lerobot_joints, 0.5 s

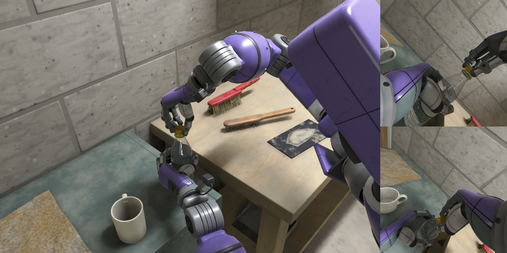R joints 150 64 -92 119 -103 98 -103, 487 -269 1104, 0 1 -100, 90 -44 0, 20, tips 15 28 124, 20 62 125, 4 64 125, -12 57 122. L joints 69 -1 -53 96 -148 31 -94, 486 -277 1010, -17 -98 -11, -98 17 -4, 52, tips 15 -10 125, 21 -78 126, 4 -77 125, -12 -78 122. Torso joints 372. Camera 395 368 1585, 8 -80 -59, -100 -7 -4
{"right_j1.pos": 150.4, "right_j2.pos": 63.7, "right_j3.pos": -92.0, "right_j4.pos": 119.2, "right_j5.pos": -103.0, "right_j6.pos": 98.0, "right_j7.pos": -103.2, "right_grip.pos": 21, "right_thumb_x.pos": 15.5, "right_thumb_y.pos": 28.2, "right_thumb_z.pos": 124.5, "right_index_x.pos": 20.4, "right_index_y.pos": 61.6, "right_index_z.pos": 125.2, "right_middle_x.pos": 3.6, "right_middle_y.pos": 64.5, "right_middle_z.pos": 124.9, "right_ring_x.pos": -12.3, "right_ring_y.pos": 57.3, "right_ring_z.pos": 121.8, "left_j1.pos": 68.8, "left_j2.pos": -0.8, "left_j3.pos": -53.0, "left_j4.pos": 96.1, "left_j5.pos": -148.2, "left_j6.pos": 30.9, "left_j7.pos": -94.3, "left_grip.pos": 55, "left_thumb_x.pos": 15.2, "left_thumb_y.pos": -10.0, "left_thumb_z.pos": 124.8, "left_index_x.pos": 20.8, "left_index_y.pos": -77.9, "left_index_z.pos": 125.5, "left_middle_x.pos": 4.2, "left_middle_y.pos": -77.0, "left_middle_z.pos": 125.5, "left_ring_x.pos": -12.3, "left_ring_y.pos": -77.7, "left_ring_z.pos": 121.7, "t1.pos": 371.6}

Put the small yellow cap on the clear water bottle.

{"right_j1.pos": 160.5, "right_j2.pos": 44.4, "right_j3.pos": -112.1, "right_j4.pos": 104.0, "right_j5.pos": -89.9, "right_j6.pos": 115.6, "right_j7.pos": -52.2, "right_grip.pos": 5, "right_thumb_x.pos": 16.4, "right_thumb_y.pos": 49.7, "right_thumb_z.pos": 117.6, "right_index_x.pos": 19.9, "right_index_y.pos": 49.6, "right_index_z.pos": 121.3, "right_middle_x.pos": 4.8, "right_middle_y.pos": 55.6, "right_middle_z.pos": 122.1, "right_ring_x.pos": -12.4, "right_ring_y.pos": 57.9, "right_ring_z.pos": 121.8, "left_j1.pos": 68.9, "left_j2.pos": -0.9, "left_j3.pos": -53.0, "left_j4.pos": 96.0, "left_j5.pos": -148.1, "left_j6.pos": 30.9, "left_j7.pos": -94.3, "left_grip.pos": 36, "left_thumb_x.pos": 15.5, "left_thumb_y.pos": -28.4, "left_thumb_z.pos": 122.7, "left_index_x.pos": 20.8, "left_index_y.pos": -67.5, "left_index_z.pos": 124.7, "left_middle_x.pos": 3.7, "left_middle_y.pos": -71.1, "left_middle_z.pos": 124.6, "left_ring_x.pos": -12.5, "left_ring_y.pos": -76.3, "left_ring_z.pos": 121.7, "t1.pos": 371.3}
